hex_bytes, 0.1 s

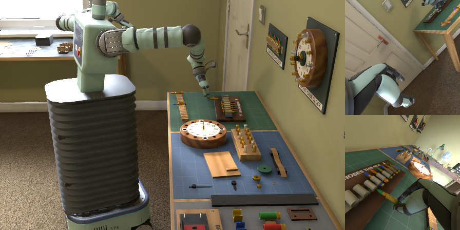R 170 706 1710, 26 97 -1, -2 0 -100, 2, tips 13 28 105, 13 48 106, 5 37 58. L -262 551 2265, 0 100 1, -100 0 -3, 26, tips 13 -12 104, 13 -66 105, 5 -36 62. Base. Camera 753, 0 42 91, 100 1 0

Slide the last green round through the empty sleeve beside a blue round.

8247F982A7F98007F7FFF800800800800800800800800800800800800800800800AB2800800800800800800800800800800800800
